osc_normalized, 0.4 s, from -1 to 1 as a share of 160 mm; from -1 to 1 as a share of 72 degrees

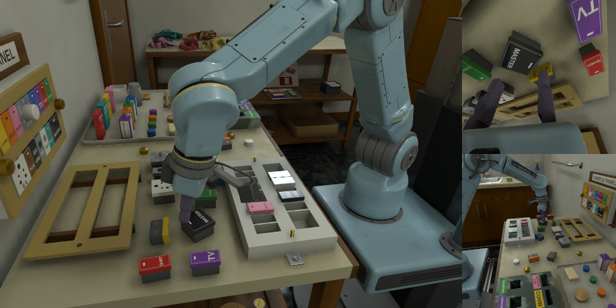R 567 201 61, 16 -5 -99, 34 94 0, 51. Camera 576 600 388, -17 -86 -48, -98 19 2

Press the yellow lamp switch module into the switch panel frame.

[0.136, 0.047, -0.071, -0.041, -0.188, 0.199, -0.41]
